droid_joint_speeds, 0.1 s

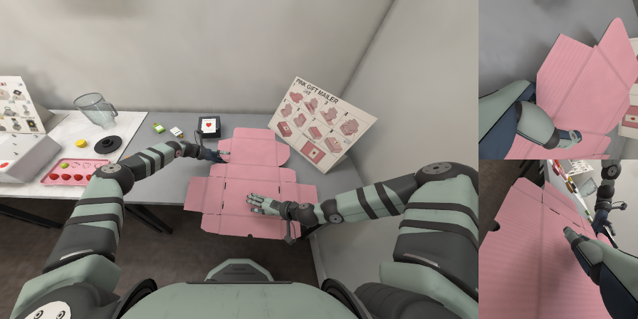R joints 99 47 27 131 -14 27 -104, 360 -104 802, 11 12 -99, 56 81 16, 25, tips 46 87 63, 22 120 81, 4 129 86, -15 120 84. L joints 78 28 72 56 17 -41 34, 612 50 865, -8 -100 0, -39 3 92, 48, tips 13 -9 105, 18 -70 105, 3 -70 106, -11 -71 103. Torso joints 727. Base. Head 0 52. Camera 130 -1 1453, 61 0 -79, 0 -100 0

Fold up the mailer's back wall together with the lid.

[-0.32, -0.33, 0.34, 0.04, -0.14, 0.94, 0.50, 0.68, 0.000, 0.000, 0.000, 0.000, 0.000, 0.000, 0.000, 0.000, 0.000, 0.000, 0.000, 0.000, 0.05, 0.04, 0.01, 0.08, 0.03, 0.03, 0.02, 0.40, 0.000, 0.000, 0.000, 0.000, 0.000, 0.000, 0.000, 0.000, 0.000, 0.000, 0.000, 0.000, -0.025, 0.000, 0.000, 0.00, 0.00, 0.00]
